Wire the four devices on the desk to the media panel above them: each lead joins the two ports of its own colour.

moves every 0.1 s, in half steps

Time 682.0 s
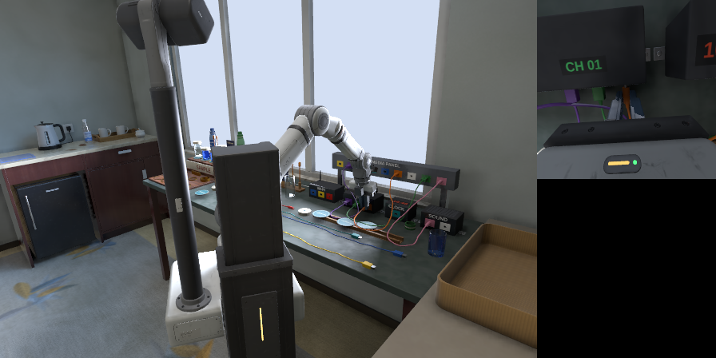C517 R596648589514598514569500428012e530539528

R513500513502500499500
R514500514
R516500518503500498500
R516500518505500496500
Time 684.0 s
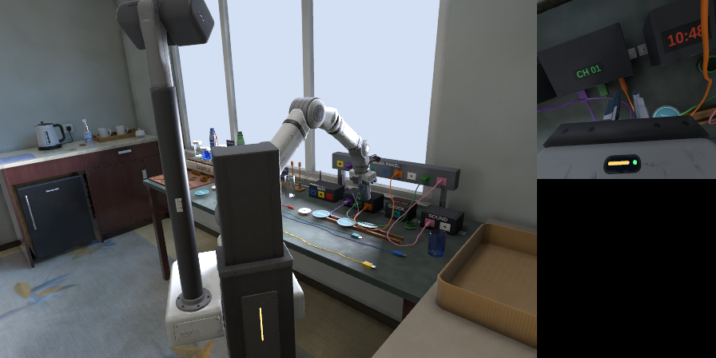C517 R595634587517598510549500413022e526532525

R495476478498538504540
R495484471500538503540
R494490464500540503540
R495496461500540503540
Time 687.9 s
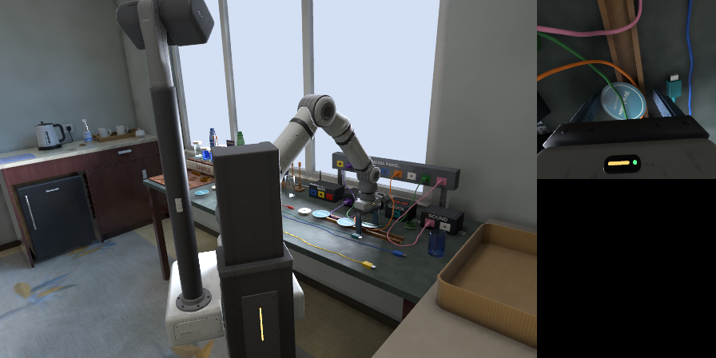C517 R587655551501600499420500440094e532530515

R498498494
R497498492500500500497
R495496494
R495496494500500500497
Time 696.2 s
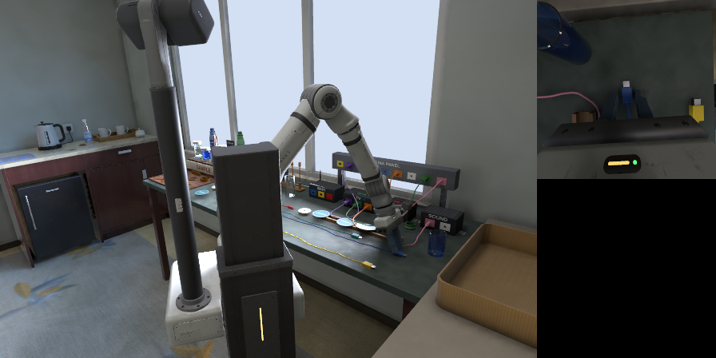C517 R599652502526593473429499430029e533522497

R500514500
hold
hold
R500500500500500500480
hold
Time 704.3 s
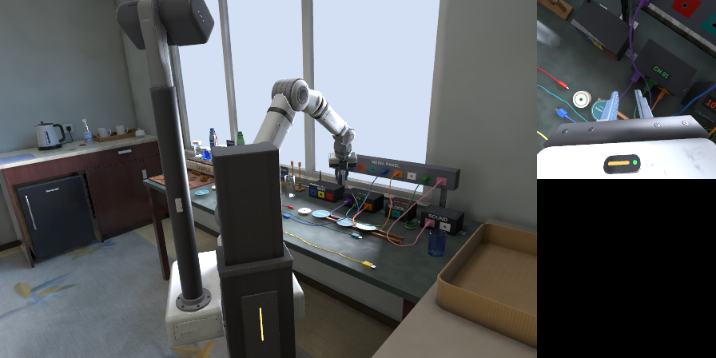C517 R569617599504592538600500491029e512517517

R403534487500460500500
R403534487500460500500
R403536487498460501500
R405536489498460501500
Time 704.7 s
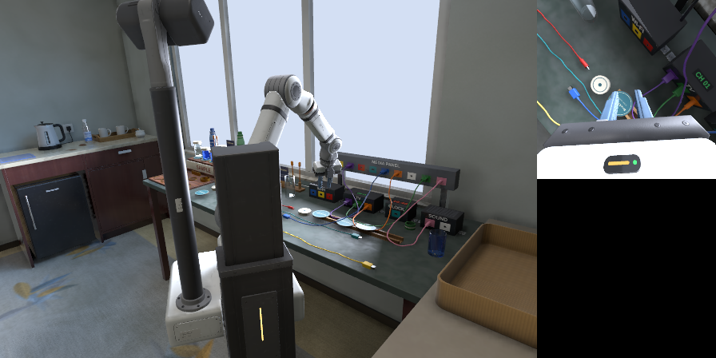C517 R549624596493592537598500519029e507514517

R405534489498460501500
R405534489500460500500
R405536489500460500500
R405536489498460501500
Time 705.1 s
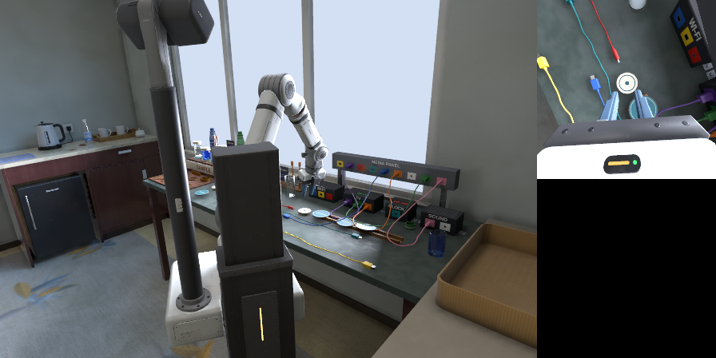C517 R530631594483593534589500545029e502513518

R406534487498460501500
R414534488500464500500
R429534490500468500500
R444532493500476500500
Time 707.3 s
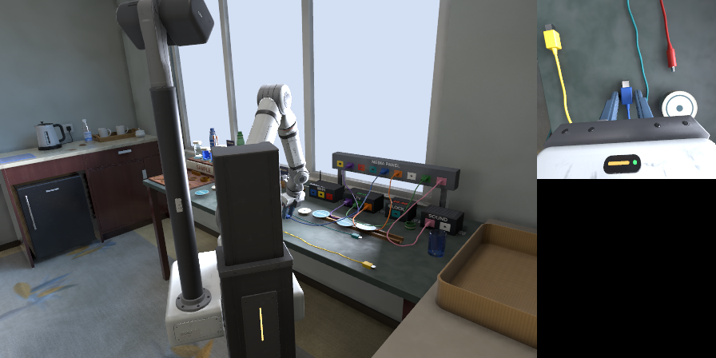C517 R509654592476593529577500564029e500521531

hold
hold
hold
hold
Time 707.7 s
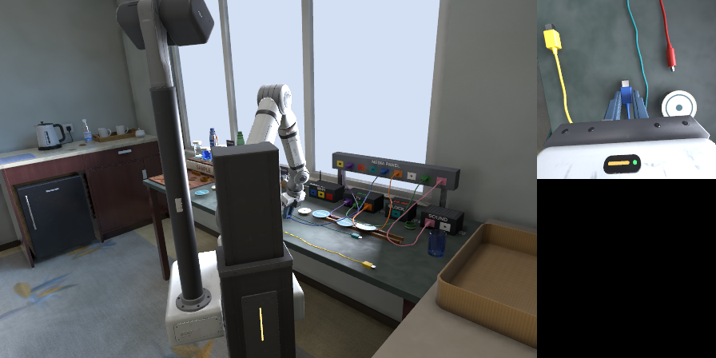C517 R509654592476593529577500564019e500520531

hold
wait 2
R500474503500504500500
R502446506500510500500
R507420512500522500500
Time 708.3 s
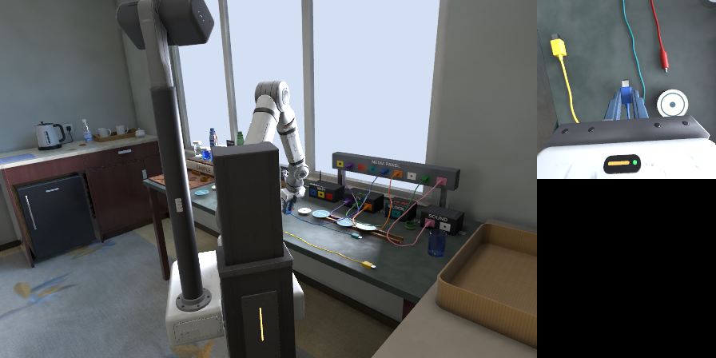C517 R509647593478593530580500560019e498518528

R511410517500532500500
R513402523500538500500
R513398523500538500500
R513398523500538500500
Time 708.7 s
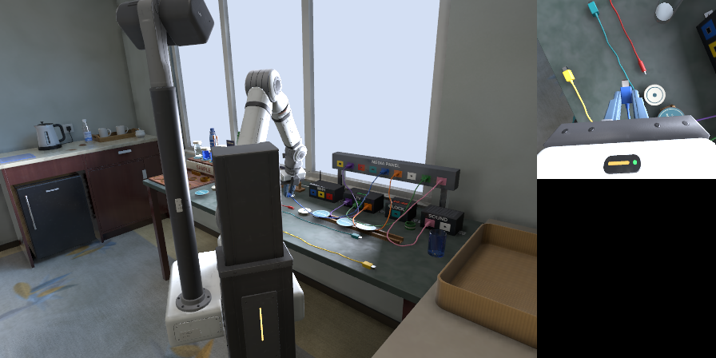C517 R512627597486593534593500537019e492509518

R513400523500538500500
R514402524501540502500
R516408530501540502500
R526434549500540500500
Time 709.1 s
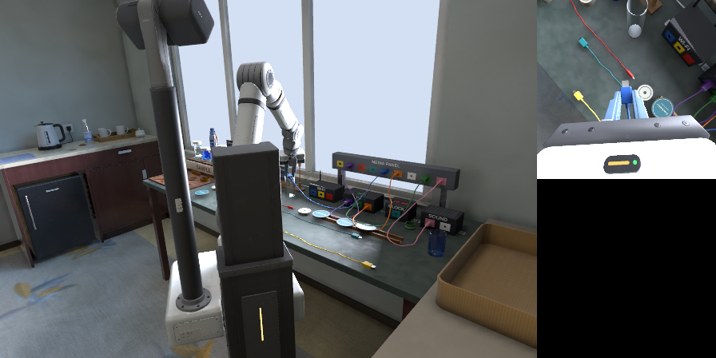C517 R515608602496593537599500511019e486504509

R538464567500540500500
R547488582500540500500
R551498590500538500500
R548504587500538500500
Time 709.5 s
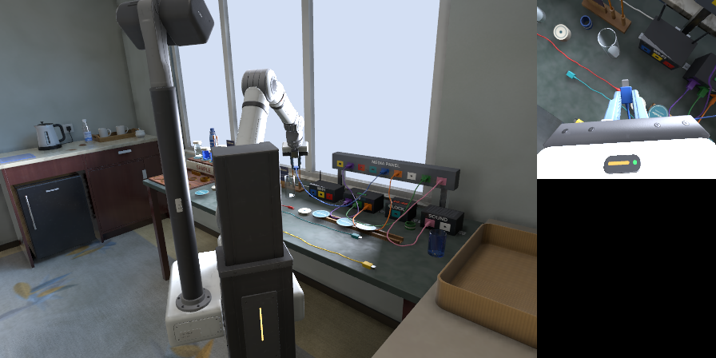C517 R524605619506593536599500484019e489509518

R544516582500540500500
R535544564502540499500
R527572547502540499500
R520592535503538500500
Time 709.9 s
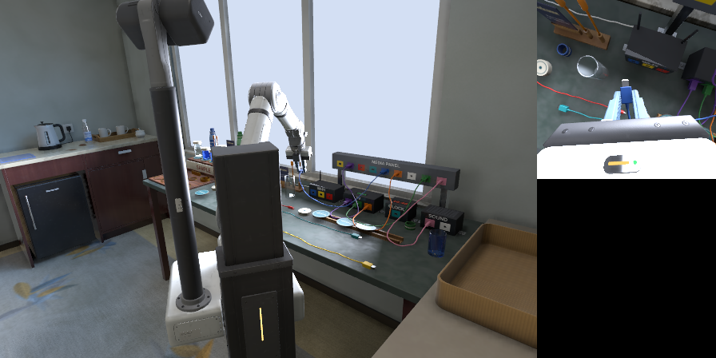C517 R532616631516593533590500457019e492519532

R519596531501538502500
R518596529500538500500
R517594528500538500500
R514586524502534499500
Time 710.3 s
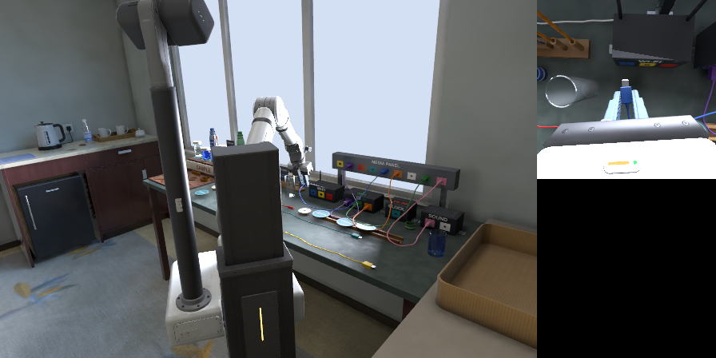C517 R535635637524593528576500435019e495531544

R510576520502528499500
R506564511500516500500
R502552506
R501530502
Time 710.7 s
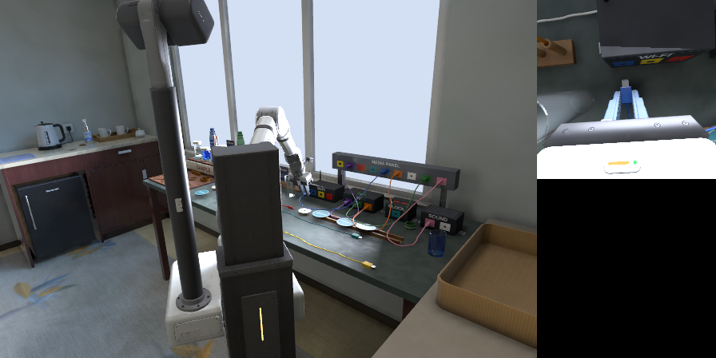C517 R536647639527593526569500428019e496540551

hold
hold
hold
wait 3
R509500508
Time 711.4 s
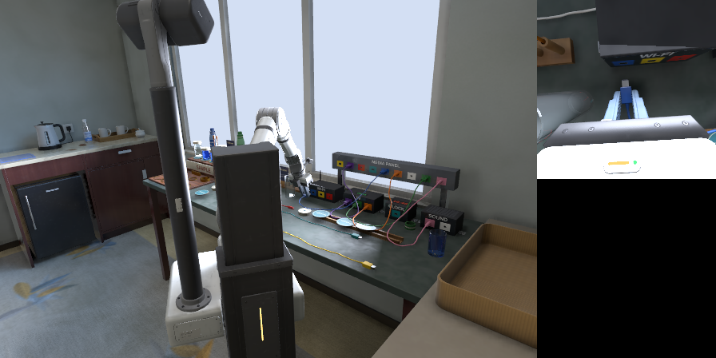C517 R536648639527593526569500428019e496541551

R519500518
R523500523
R519500521
R516498518
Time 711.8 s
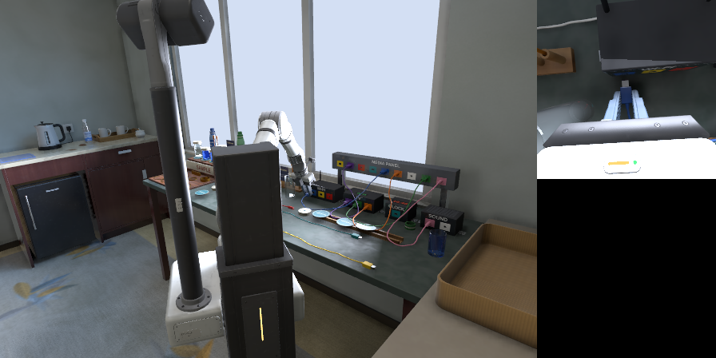C517 R540648643526593525569500428019e498545553

R517498515
R516500513
R514500512
R516500513502502499500
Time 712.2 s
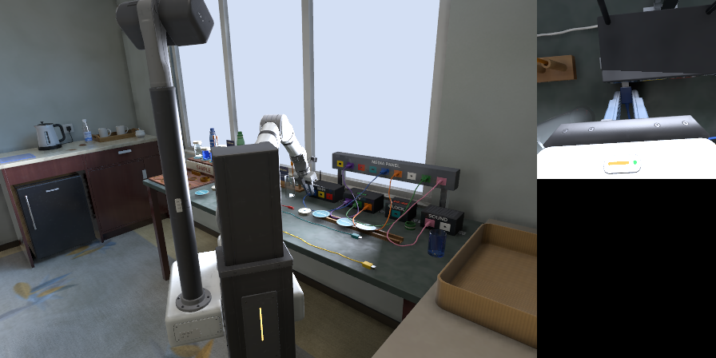C517 R543648646526593525569500428019e500548555

R517500515503502498500
R519500518
R520500520505500496500
hold
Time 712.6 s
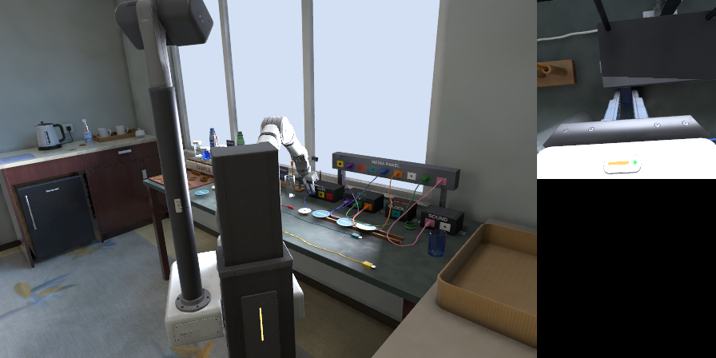C517 R544648647526593525569500428019e500550556

R518500516
hold
hold
R508500507
R499500498505500496510
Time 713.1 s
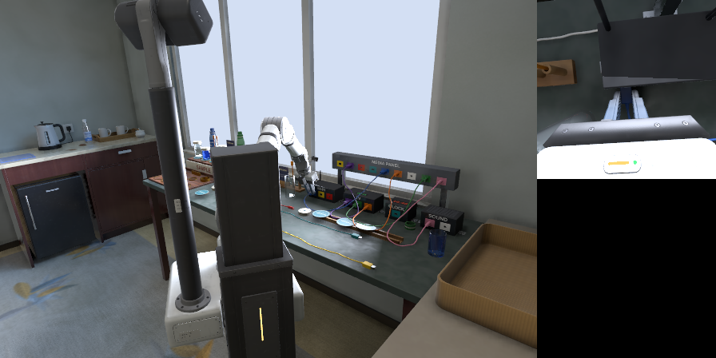C517 R544648647527593525569500428019e500550555

R498498497503500498509
hold
hold
R499498498
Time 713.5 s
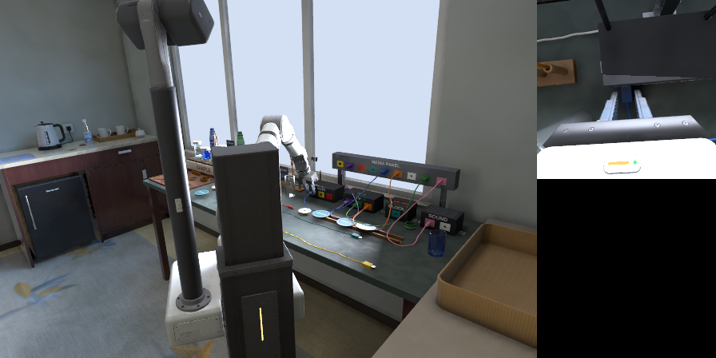C517 R544648646527592526569500428028e500548555

R492478493500502500500
R487456487500508500500
R486450486502520499500
R486462486500530500494
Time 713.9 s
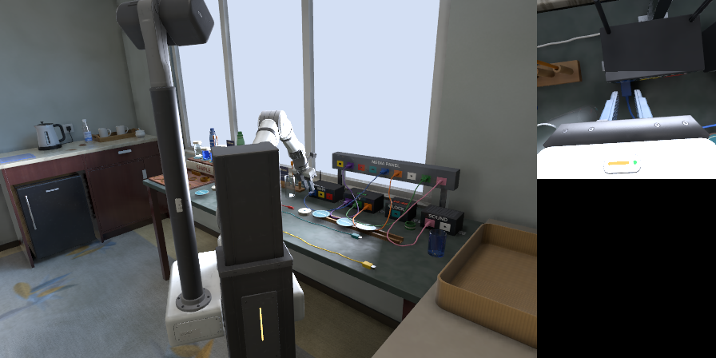C517 R542641644529592525564500423028e497543552

R484474482500538500500
R481480479500540500500
R479486476500540500500
R477492477498540501500
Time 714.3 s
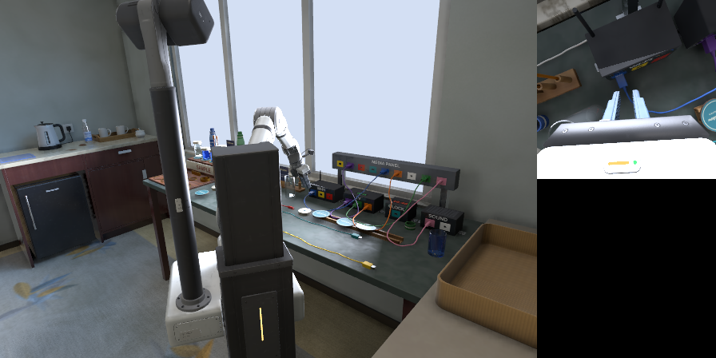C517 R538637641535592516542500409022e493540552

R476496476498540501500
R475498474500538500500
R473500473500538500500
R472500471500540500500
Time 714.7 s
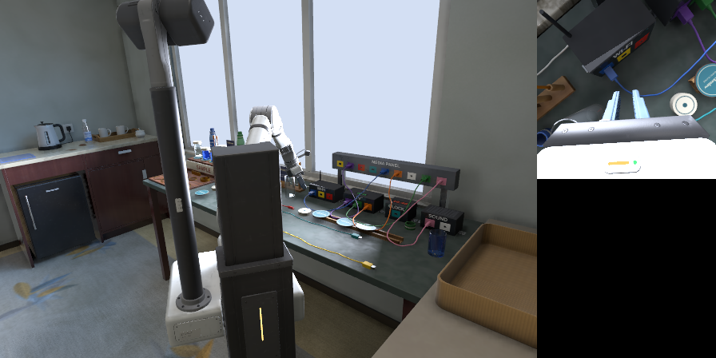C517 R533636636538592506515500401022e490539552

R475500471498540501500
R475500471498540501500
R473500473500540500500
R473500473500540500500
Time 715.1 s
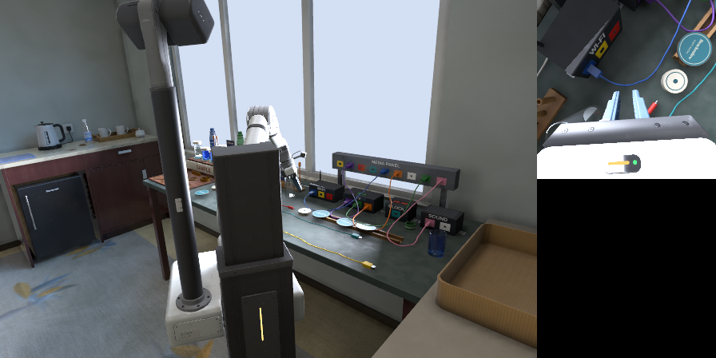C517 R527637630538592495487500401022e487539552

R473498473500538500500
R473498473500538500500
R473500473500538500500
R473502473500540503500
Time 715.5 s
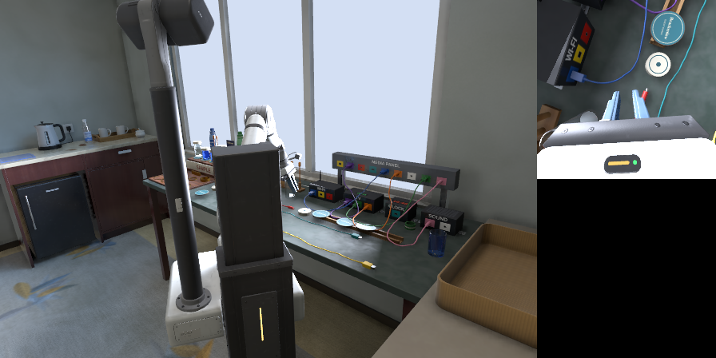C517 R522636624535592485461500408022e485538553

R475506474500540503500
R477510477500538500500
R481514479500534500500
R484516482500530500500
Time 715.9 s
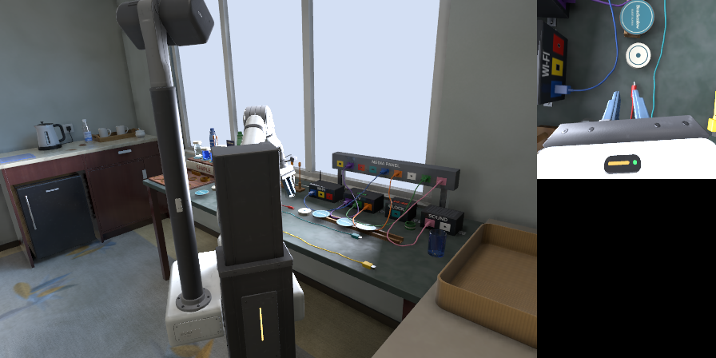C517 R517638620530593477438500422022e485539553

R488516484500526500500
R489516489500520500500
R494510492
R498504497
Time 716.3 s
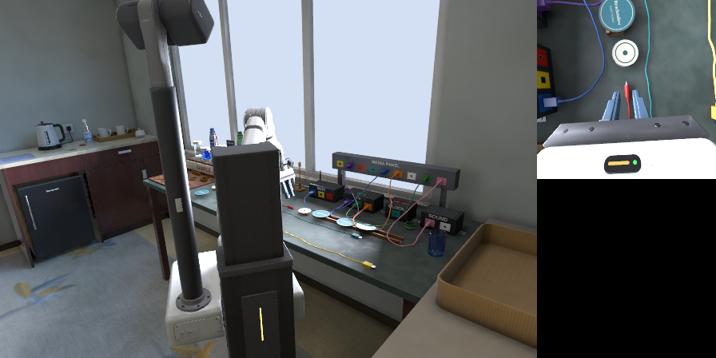C517 R515641617526593473427500431022e485541554

R499500498500500500500
hold
hold
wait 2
R503520498
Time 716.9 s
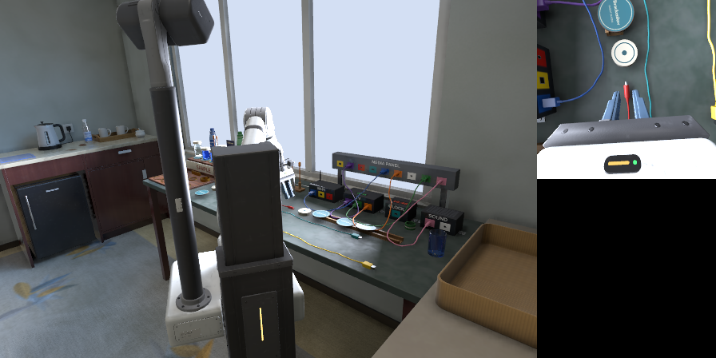C517 R515641617526593473427500431022e485540554

R508540497
R506552495
R506546498500498500500
R503538498
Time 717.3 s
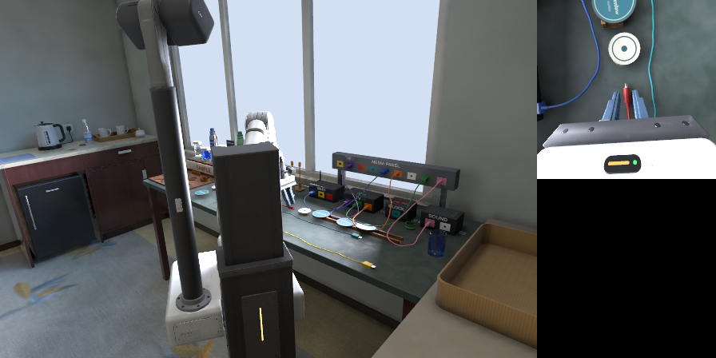C517 R516651616526593473428500431022e486545556

R500526500
R499514498
hold
hold
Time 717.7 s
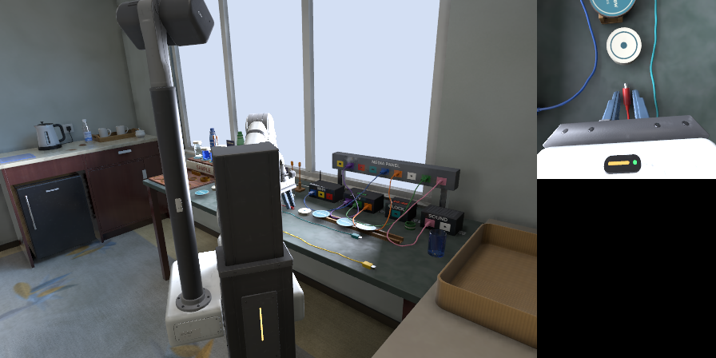C517 R516654616526593473428500431022e486546557

R501500502500500500478
hold
R500500500
hold
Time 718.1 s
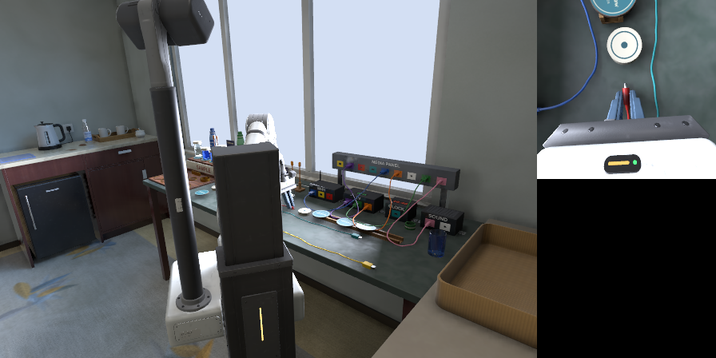C517 R516654616526593473428500431012e486547558

hold
R500498500
hold
hold
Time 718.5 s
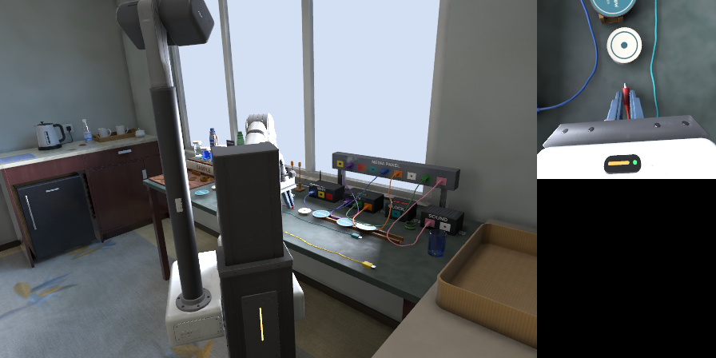C517 R516654616526593473428500431012e486546557

hold
hold
R503472500500496500500
R507444499500490500500
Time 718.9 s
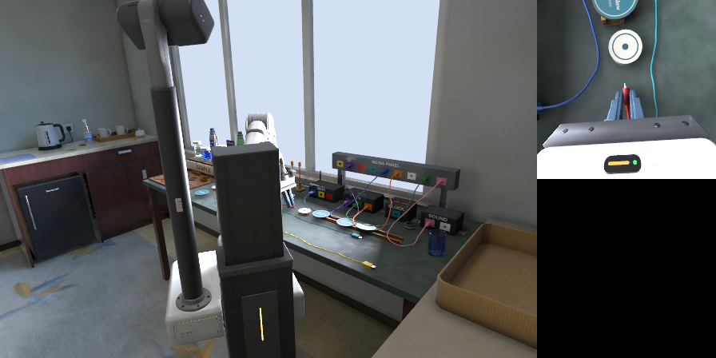C517 R516651617527593473429500429012e486546557

R516412500501480502500
R523400500500472500500
R528390503500466500500
R528388501499464498500
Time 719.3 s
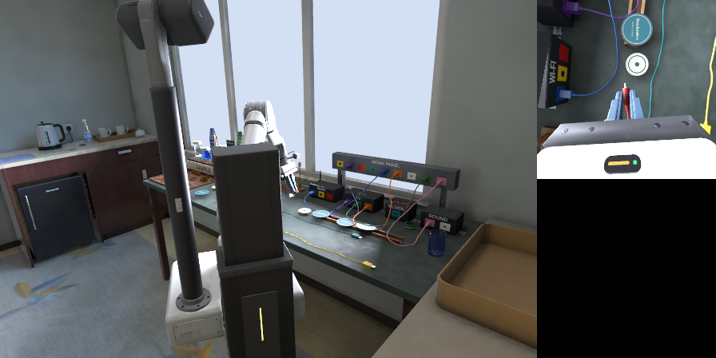C517 R521630617531593480445500417012e485534549

R528386501500464500500
R528388501500466500500
R530388502500466500500
R530388502499466498500
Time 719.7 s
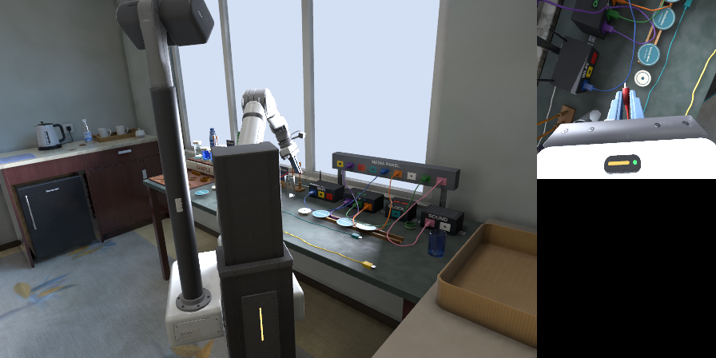C517 R527608617535593488467500406012e485524540

R528388503499464498500
R532392502500464500500
R552412502500464500500
R577436503500464500500
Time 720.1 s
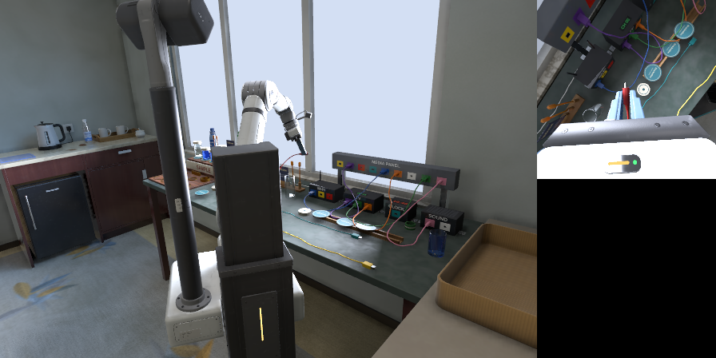C517 R535588617537593497492500400012e487517532

R597468507500462500500
R610490507499464498500
R615500506499464498500
R615500506502464499500
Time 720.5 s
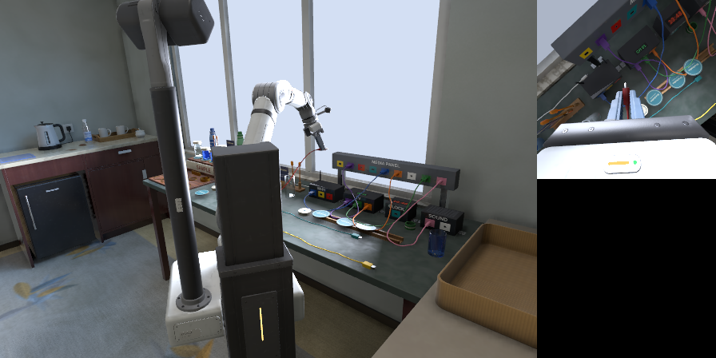C517 R557585619537593506517499402012e496519531

R613500505502464499500
R613502505502464499500
R608514504500464500500
R599532506500464500500
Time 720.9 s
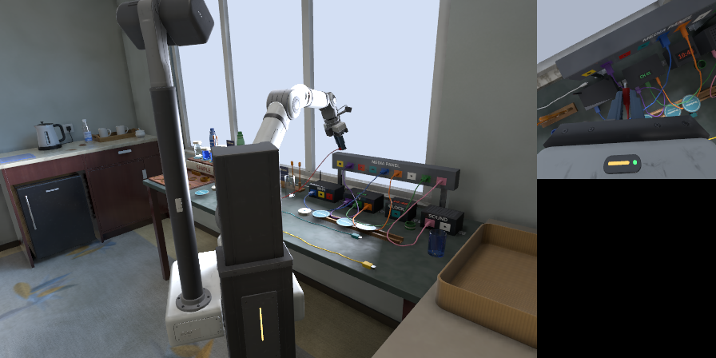C517 R580587619534593516541500409012e508525532

R575562505500464500500
R552588505500464497500
R535594503500468497500
R528584501500472500500
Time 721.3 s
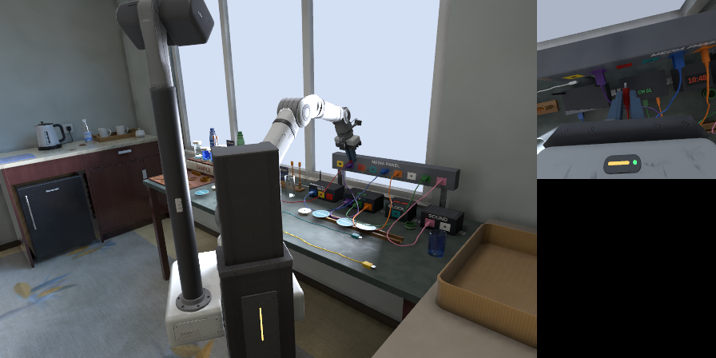C517 R590604620530593523562500421012e516532534

R520568500500478500500
R510554500500484500500
R503530500
hold
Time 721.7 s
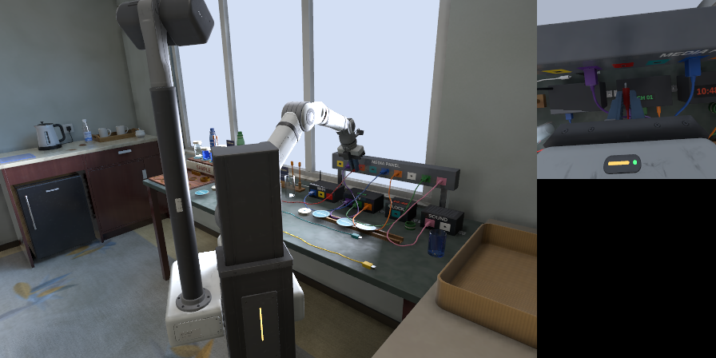C517 R592613620527593526569500428012e520536535

hold
hold
hold
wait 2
R509498508
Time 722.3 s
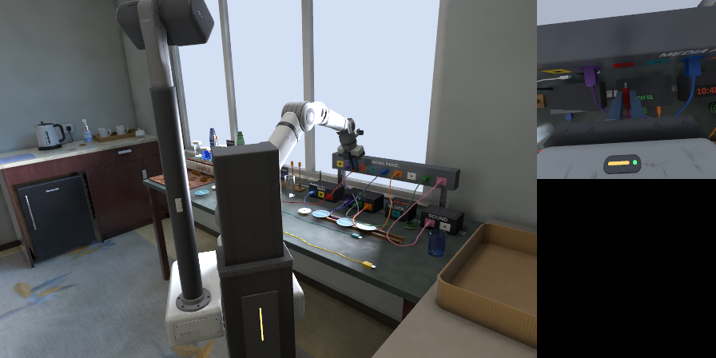C517 R592613620527593526569500427012e520536535

R516498518
R522500521
R520502520
R518498516
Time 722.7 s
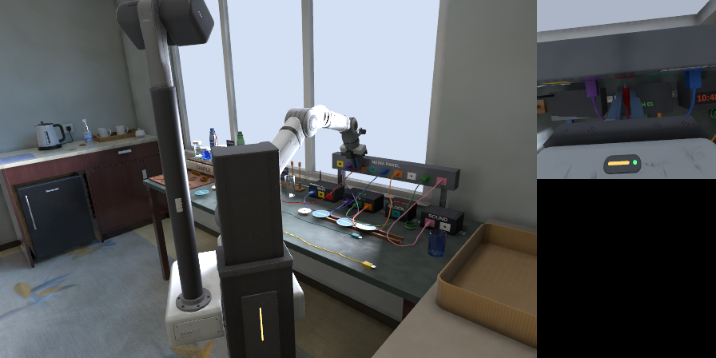C517 R597613624527593526569500427012e523542538

R514500514
R513500513
R513500513
R516500513502500499500
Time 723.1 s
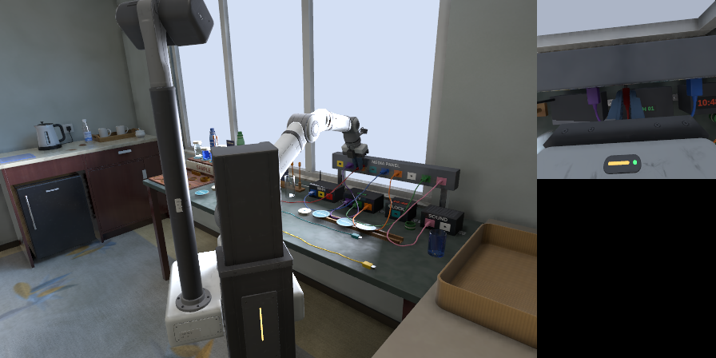C517 R599613627527593525569500427012e525547540

R517502515
R521502517505500496500
R522502518
R518502516
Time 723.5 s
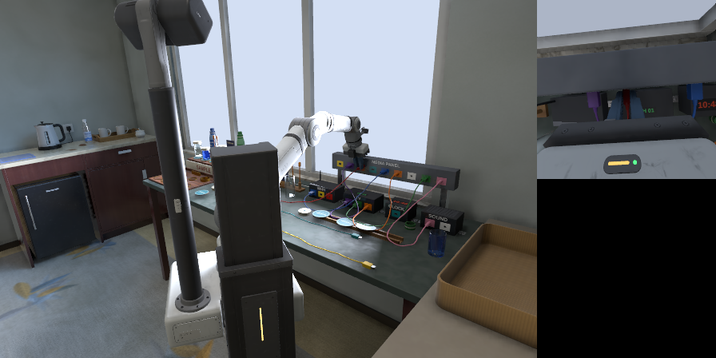C517 R600613628526593525569500428012e526551541

hold
R518502516505500493500
hold
hold
R508502507
